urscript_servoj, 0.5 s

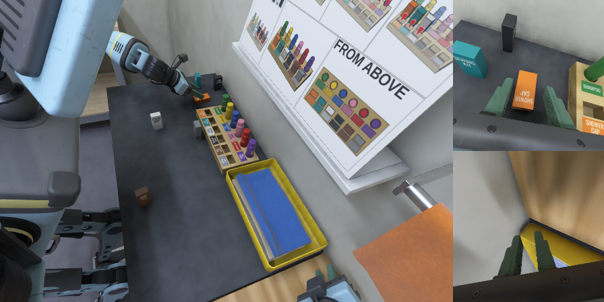R joints 117 69 -90 86 -64 37 -100, 656 -385 866, 62 49 -61, -71 0 -71, 20. L joints 125 75 -103 125 -145 57 75, 568 366 849, 76 6 -65, 9 -100 1, 48. Torso joints 312. Base. Camera 348 -407 1440, 29 58 -77, 93 -35 9
servoj([2.0359, 1.1994, -1.5705, 1.5029, -1.1107, 0.6442, -1.7520]) # right
rq_move(210) # right
servoj([2.1735, 1.3091, -1.8031, 2.1777, -2.5268, 0.9970, 1.3064]) # left
rq_move(144) # left
set_torso([0.312])
set_base([0.000, 0.000, 0.0000])

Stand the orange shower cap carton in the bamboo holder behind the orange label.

servoj([2.1202, 1.3033, -1.8105, 2.1603, -2.5921, 0.9677, 1.3560]) # left
